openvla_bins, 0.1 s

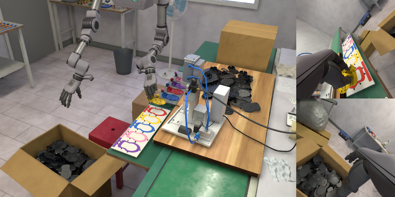R -462 16 1660, -12 81 57, -52 44 -73, 96, tips 15 -12 123, 26 105 124, 5 106 125, -16 106 122, -40 102 103. L 23 -13 1646, 30 90 33, 27 -41 87, 4, tips 15 -33 124, 22 -60 126, 5 -43 67, -12 -42 59, -28 -39 54. Base. Camera 963, 2 -84 -53

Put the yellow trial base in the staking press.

128 128 128 128 128 128 255 128 128 128 128 128 128 128 128 128 128 128 128 128 128 128 128 128 128 128 128 128 0 128 128 128 128 128 128 128 128 128 128 128 128 128 128 128 140 128 128
